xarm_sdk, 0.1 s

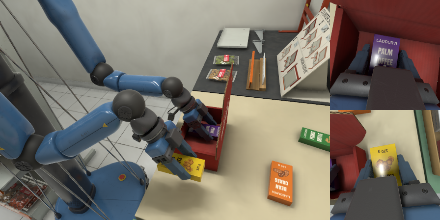R 535 -202 123, 57 -16 -81, -27 -96 0, 54. L 615 21 24, 59 -16 -79, -27 -96 0, 66. Camera 557 -510 573, -15 76 -63, 99 9 -12
right.set_servo_cartesian([534.5, -201.5, 123.4, -180.0, -36.1, -15.5])
right.set_gripper_position(491)
left.set_servo_cartesian([615.1, 20.5, 24.5, -179.8, -37.7, -15.9])
left.set_gripper_position(599)

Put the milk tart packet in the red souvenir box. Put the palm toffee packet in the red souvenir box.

right.set_servo_cartesian([535.6, -197.2, 124.1, -180.0, -36.1, -15.5])
right.set_gripper_position(461)
left.set_servo_cartesian([614.6, 20.4, 28.6, -179.8, -37.8, -15.9])
